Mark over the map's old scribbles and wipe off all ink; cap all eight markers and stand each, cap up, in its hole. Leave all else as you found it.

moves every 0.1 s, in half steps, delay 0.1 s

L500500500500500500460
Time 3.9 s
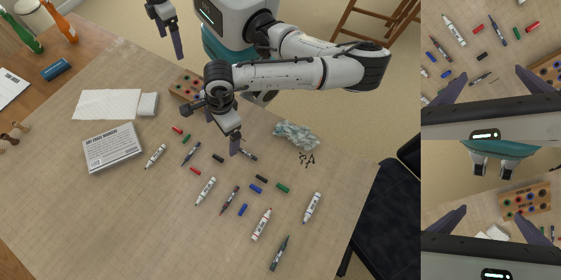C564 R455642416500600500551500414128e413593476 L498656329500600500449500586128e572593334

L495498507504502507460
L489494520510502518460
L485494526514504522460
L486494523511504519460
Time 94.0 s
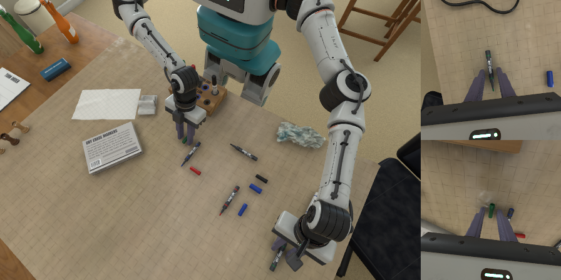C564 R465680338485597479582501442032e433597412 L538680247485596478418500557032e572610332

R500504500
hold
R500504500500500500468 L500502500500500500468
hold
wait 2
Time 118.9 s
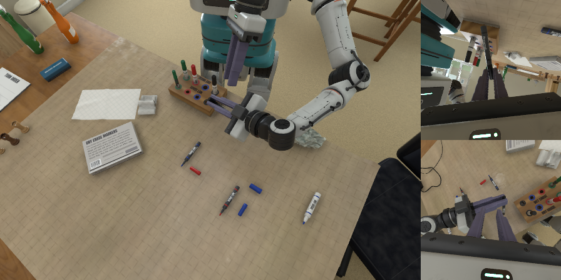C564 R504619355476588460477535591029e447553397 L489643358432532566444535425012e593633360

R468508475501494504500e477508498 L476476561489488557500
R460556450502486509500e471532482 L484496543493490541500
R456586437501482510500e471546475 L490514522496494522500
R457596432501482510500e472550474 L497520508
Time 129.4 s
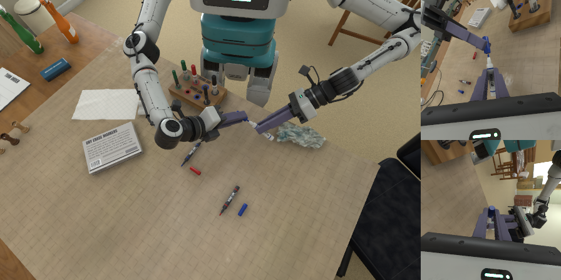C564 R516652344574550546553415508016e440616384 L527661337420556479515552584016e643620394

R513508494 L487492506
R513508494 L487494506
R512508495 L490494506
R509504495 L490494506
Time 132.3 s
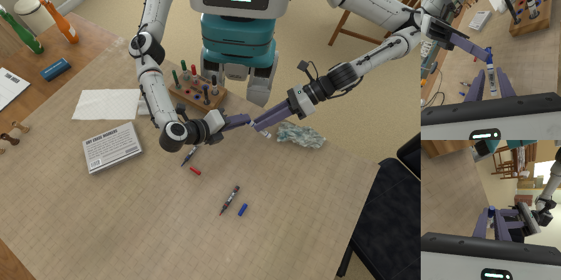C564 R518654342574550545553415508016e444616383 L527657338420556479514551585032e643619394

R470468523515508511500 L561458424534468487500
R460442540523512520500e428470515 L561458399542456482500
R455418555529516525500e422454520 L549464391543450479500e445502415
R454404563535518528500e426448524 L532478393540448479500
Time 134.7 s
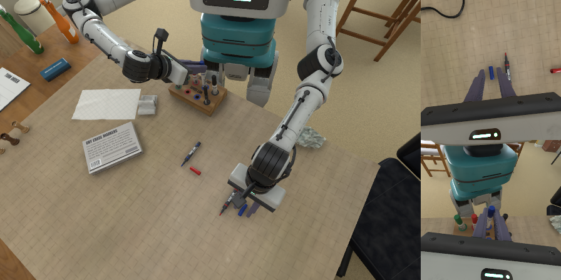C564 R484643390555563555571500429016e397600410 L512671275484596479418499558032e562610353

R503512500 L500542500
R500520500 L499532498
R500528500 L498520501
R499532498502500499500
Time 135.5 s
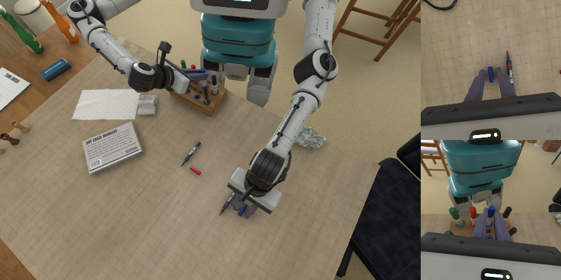C564 R484653390556562556571500429016e398605409 L512680275484596479418499558032e561614354

hold
hold
R500500500500500500516 L500500500500500500468
hold
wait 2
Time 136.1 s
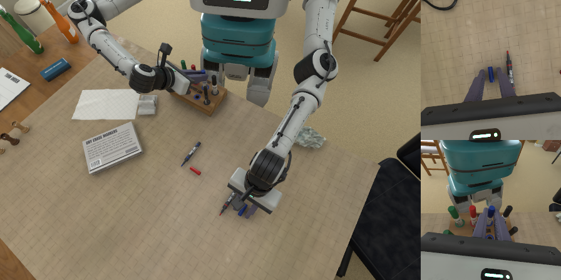C564 R484653390556562555571500429016e398606409 L512680275484596479418499558032e561614354

hold
hold
hold
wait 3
R496490495 L500488500
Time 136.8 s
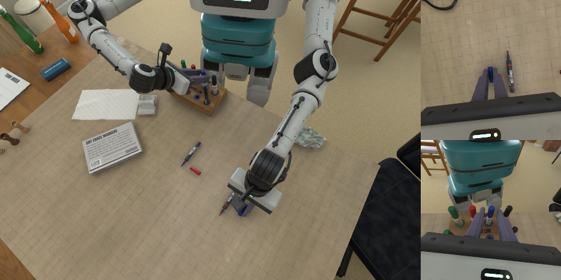C564 R484653390556562556571500429032e398606409 L512680275484596479418499558013e561614354

R490476488 L498476501
R484464479495494497500e503480495 L489464509502498509500
R479458470486486491500e506476489 L477458522508494522500
R482464458471472482500 L456466544517490541500e560520496
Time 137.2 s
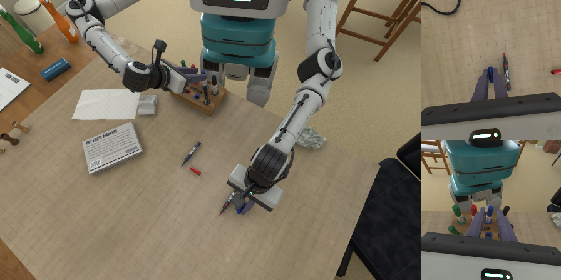C564 R481648386555563555573496432032e398603409 L510674276480596479418495556013e563613353

R486476451456456474500 L436478561526488557500
R491486447447444469500 L430482569532488565500
R491492444446440468500 L431484570538488565500
R491490441447436469500 L430482572539490564500
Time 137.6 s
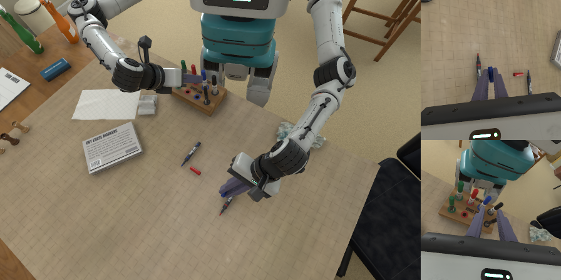C564 R478643375550570551587462468032e402601404 L497669289444582494424451543013e576622354

R491490441447434469500 L431482567540492561500
R491492444448432471500 L450484552533494548500
R491494444451432474500e535490473 L466488534523498530500
R493498446455432476500e534474476 L483494517510500515500
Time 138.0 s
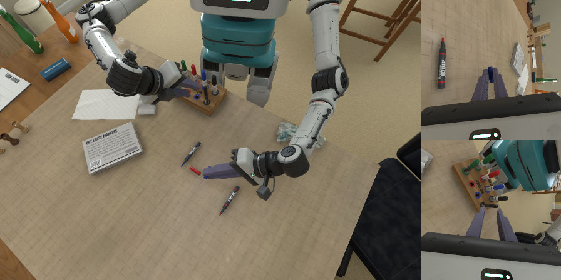C564 R476640363542579545576442530032e410602397 L484665302416554508448417521013e580636360

R491506447456432477500e531474478
R490522445458430479500
R490538443458426479500
R491550441459422480500
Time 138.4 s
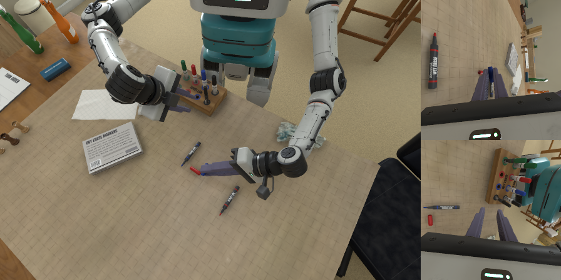C564 R474643350534586539536450579032e418598392 L483665303414550510452414519013e579638361

R491554441460422482500
R491554441462420483500e538508480
R490554440463418485500e542506482
R490554440465418488500e547506481
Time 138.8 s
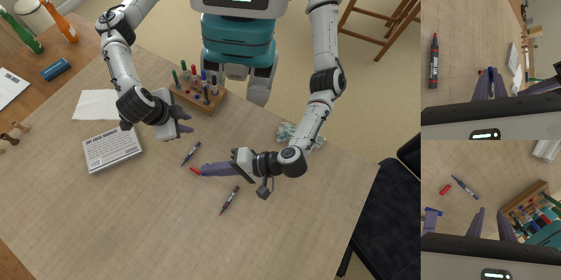C564 R472655338525592531476475594032e427601387 L483665303414551510452415519013e579638361

R491554441468418488500 L500500500
R491554447472426490500
R492554457478440493500
R494542471485462497500
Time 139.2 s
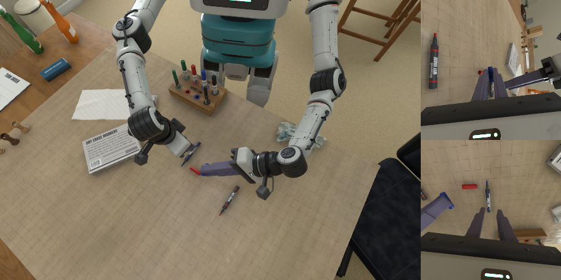C564 R470666326518595524426496568032e438604383 L483665303414551510452415519013e579638361

R498528486492482499500
R500516494
hold
hold
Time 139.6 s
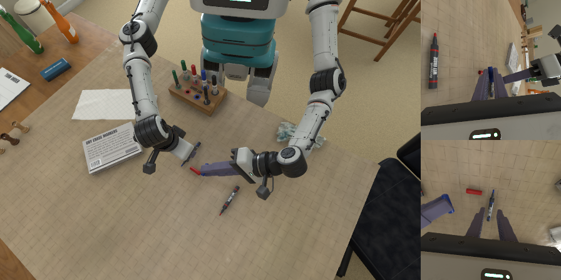C564 R469672323515596521418500558032e442606382 L483665303414551510452415519013e579638361

hold
R500520500
R502540499
R500544500
R500534500
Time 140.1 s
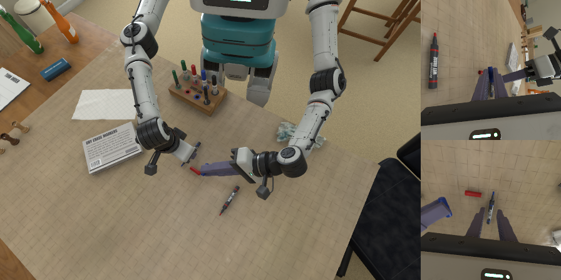C564 R469676323515596521418500558032e442608382 L483665303414551510452415519013e579638361

R502518499
hold
hold
R501504502500500500468
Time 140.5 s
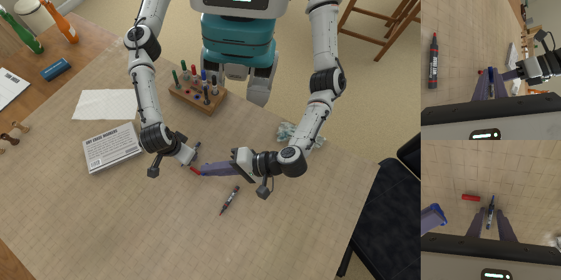C564 R469680323515597521418500558032e443610382 L483665304414551510452415519013e579638361

hold
hold
hold
hold
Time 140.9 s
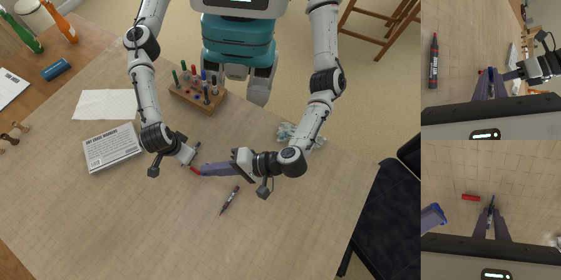C564 R469680323515597521418500558013e443610382 L483665303414551510452415519013e579638361

hold
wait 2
R500494500
R501480502 L498500501501500502500
R508460509500498497500 L485498510505502506500
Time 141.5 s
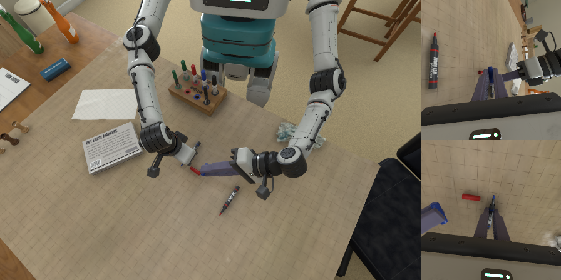C564 R470679323515597521418500558012e443610382 L483665303414550510452414519013e579638361

R516444521499496493500e458476507 L467494520510504512500
R528440539499492487500e441478514 L448490535514506519500
R540442555500490482500 L436488545518508524500
R540452552500490479500 L446490544518508524500
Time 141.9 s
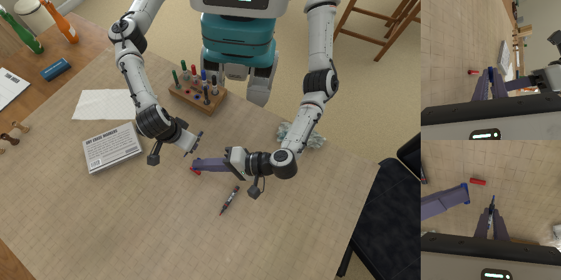C564 R474668329520596521416506554012e434606384 L474663309410539517462408513013e575640362

R530458538500490482500 L465488539513506518500
R516478515501494489500 L486494530508504509500
R504492499502498496500 L499496520
R499498496 L502498509
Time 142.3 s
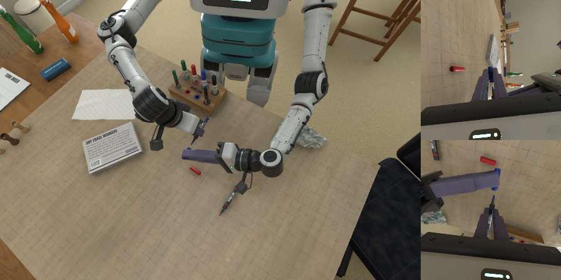C564 R480660335529593521414516549012e425606388 L468661317407528524473404506013e570644365

hold
hold
hold
R499500498
R497500497 L501502502
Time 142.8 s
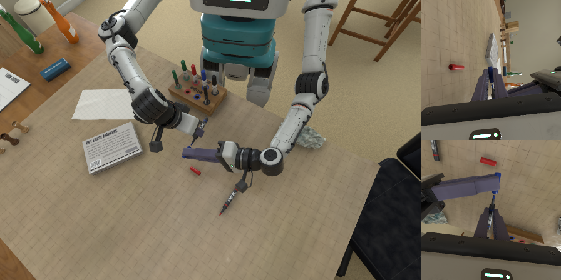C564 R479660335529593522414516549012e426606387 L468661318407528524473404506013e571645365

R496500493 L504500507
R494500490 L508500512
R494502487 L509500513
R493502485 L507500515501502502500
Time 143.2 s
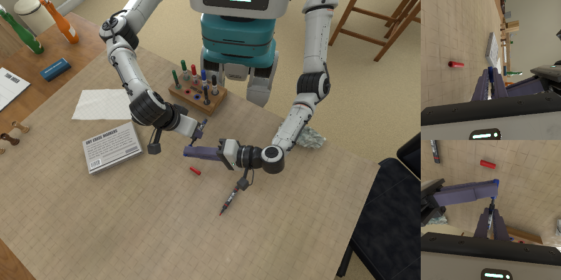C564 R478660333529593522414516549012e427606387 L469661319407528524473404506013e573646366

R491502487 L506498513
R494500490 L506498510e518502503
R494502490498500501500 L505498512e515502503
R491502489
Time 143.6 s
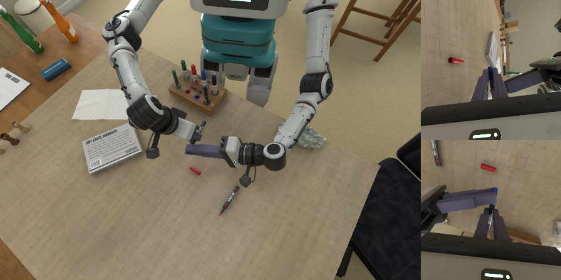C564 R478660332530593523414516549012e430605386 L471661321407527523473404506013e576648367

R492502494 L499500508
R495502497 L497500505
hold
hold
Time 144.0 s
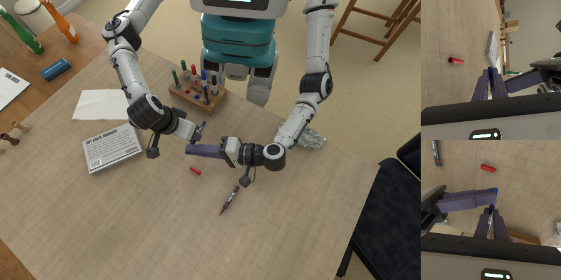C564 R478660332529593522414516549012e430605386 L470661321407527524473404506013e576648367

hold
L501500504500502500516
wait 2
R498500501
hold
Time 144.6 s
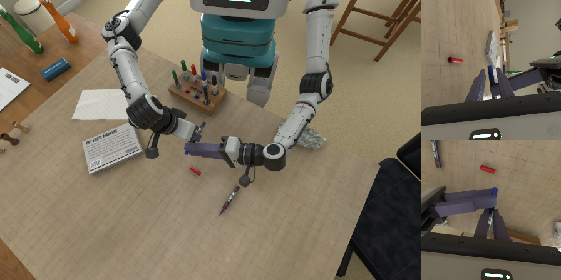C564 R477661331529593522414516549012e429605386 L470661321407527524473404506029e576648367

hold
hold
R495502504503504500500 L510496496
R489502509506512500500 L523494490497500497500
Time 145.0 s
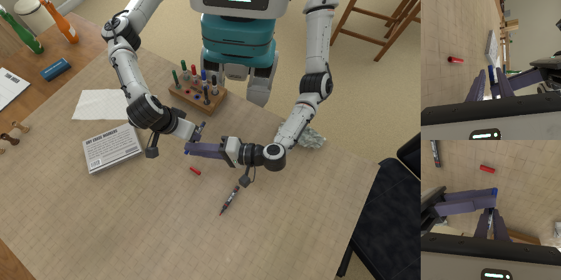C564 R477661331529593522414515549012e429605386 L471661321407527525473404506029e575648367

R487500519516530500500 L536498474487498485500
R491496529527550501500 L546504458476498473500
R497494537535562504500e472506514 L548512440463498458500
R500492537542570506500e470504518 L551520427454500444500
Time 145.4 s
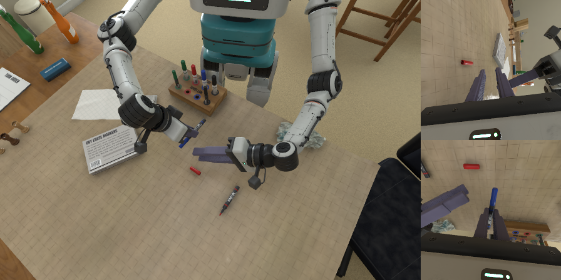C564 R475660336536590526432506573012e425607388 L479661314412544519459410518029e580644364

R503488537545572506500 L551518421453502437500
R503490540549570508500 L549518423456502437500
R502490538552568511500 L552518423458506433500
R503490537553566512500 L555516420459510432500
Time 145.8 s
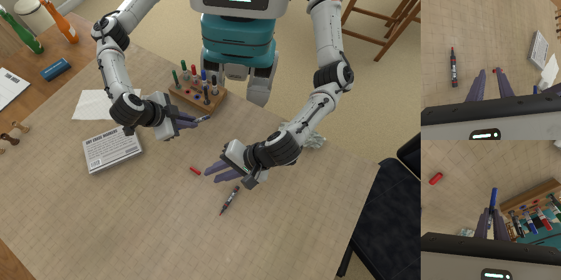C564 R475658345547582534480473594012e418609392 L490666297442581498427448544029e578627356

R503488537556564512500e475504519 L551516427466510437500
R502488538557562514500 L542520442474508446500
R502488538560558517500 L527520464483504465500
R503488537561556519500 L512518484491502484500
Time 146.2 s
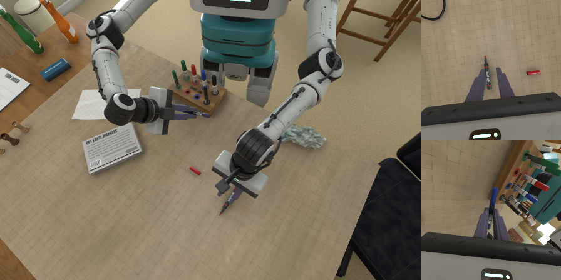C564 R476656353557571540527437573012e413611396 L500669283481596480418495557029e563613353

R502490536561552519500 L503512495
R500490534560548517500
R502488536562546520500e480498517
R502488536567546522500e477496522
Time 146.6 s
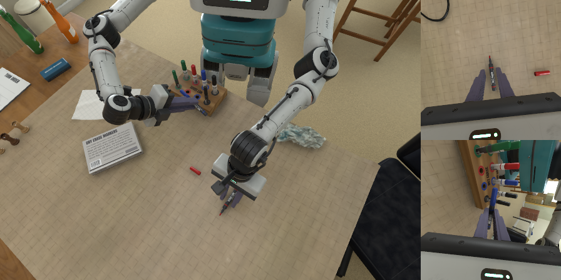C564 R476653361566559547556420522012e408613400 L501671281484596478418500557029e560612354

R500488537568544523500e477498522
R500488537571542523500
R500488537572538525500
R499488535573534526500
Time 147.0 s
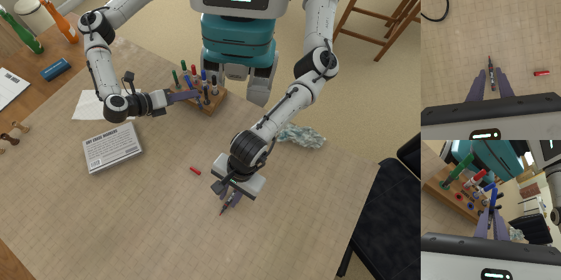C564 R477651369573545551567436462012e403612405 L501671282484596478418500557029e560612354

R500488534573532526500
R500490534573528526500
R499502530562522523500
R500516521547516518500
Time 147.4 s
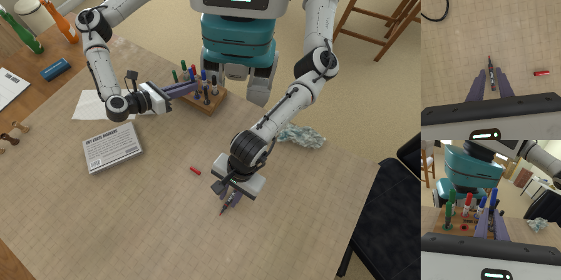C564 R477649377578531555561482423012e400613409 L501671282484596478418499557029e560612354

R501524513526508509500
R500524506511504504500
R498516501
hold
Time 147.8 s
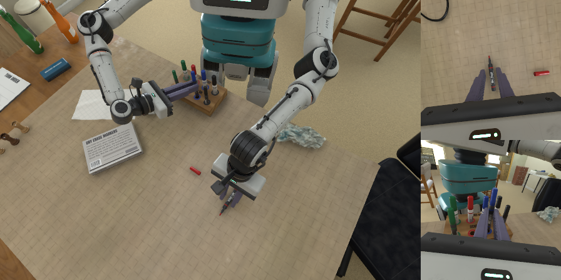C564 R477653379579526555557500418012e399615410 L501671282484596478418499557029e560612354

R500500500
hold
L500504500
R502502499 L500520500
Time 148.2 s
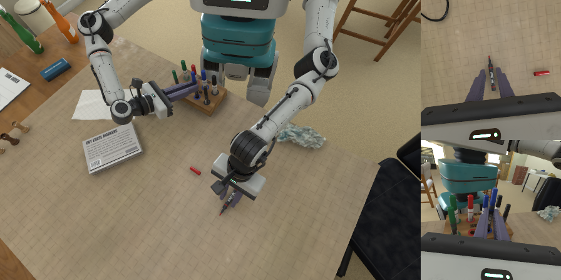C564 R477654379579526555557500418012e399616410 L501671282484596478418499557029e560612354

R502506499 L500536500
R502514499 L500542500
R500520500 L500534500
R500528500 L500520500
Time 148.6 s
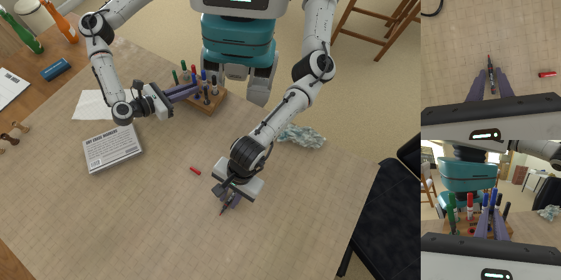C564 R477655379579526555557500418012e399616410 L501679282484596478418499557029e560615354

R500542500
R500556500
R498554501500500506500
R498540504
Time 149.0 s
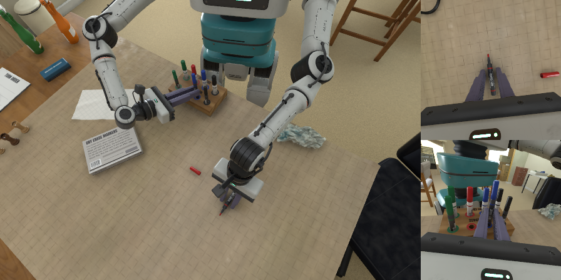C564 R477660379580524556558498418013e401619409 L501680282484596478418499557029e559616355

hold
hold
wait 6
R498516501
R498510501 L499502498
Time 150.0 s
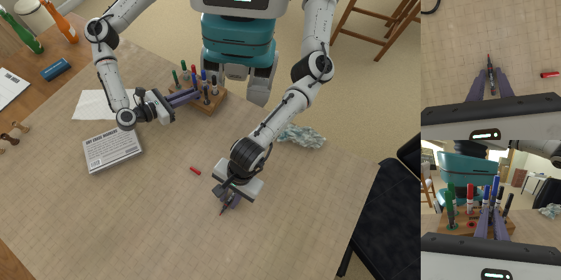C564 R477661379580523555557498418012e402621409 L501680282484596478418499557029e559616354

R498496501
R498480501 L499500498
R500466500
R500466500
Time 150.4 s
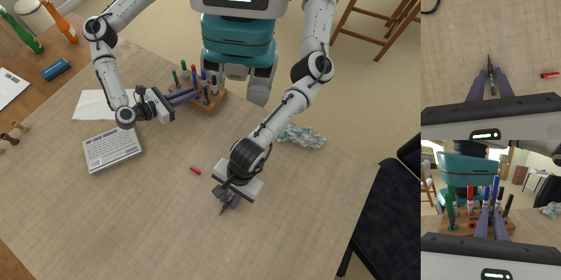C564 R477660379579526555557500418012e401619410 L501680281484596478418500557029e559616355

R501476502
R500484500
R500490500
hold
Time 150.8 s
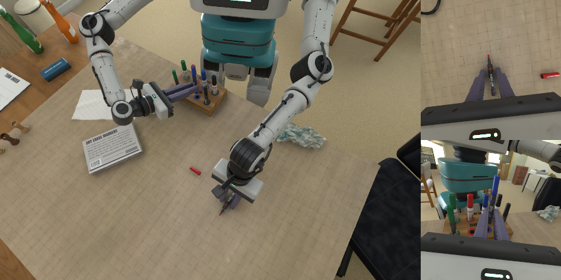C564 R477654379579526555557500418012e399617410 L501680281484596478418499557029e559616355

hold
hold
R500528500
R500550500
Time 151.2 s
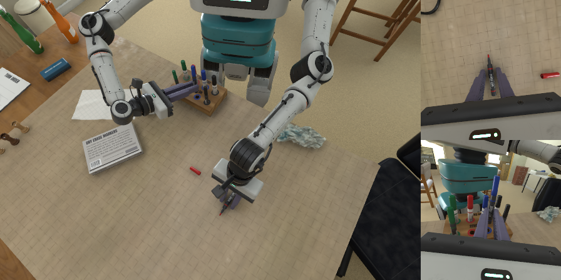C564 R477654379579526555557499418012e399617410 L501680281484596478418499557029e559616355

R500536500
R500514500
R500512500
R500518500
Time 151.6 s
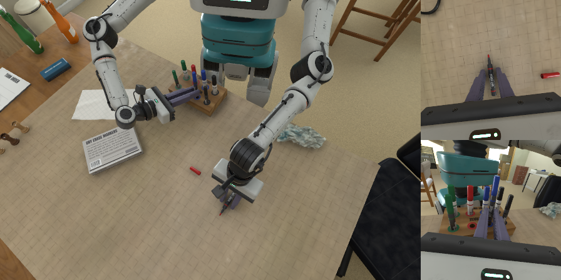C564 R477661379579526555557499418012e401620410 L501680281484596478418499557029e559616355

R499528498502500499500
R499534498503500497500
R499534498503500495500
R499530498502500496500e513514491
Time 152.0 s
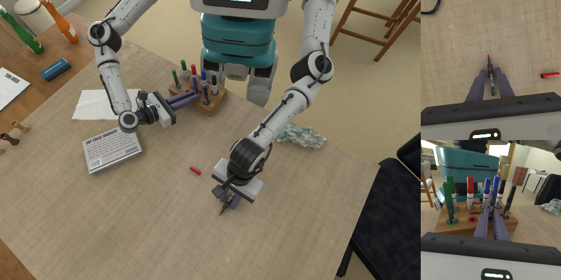C564 R477667379580523556557500418012e403624409 L501680281484596478418499557029e559616355

R499526498
hold
hold
R500520500
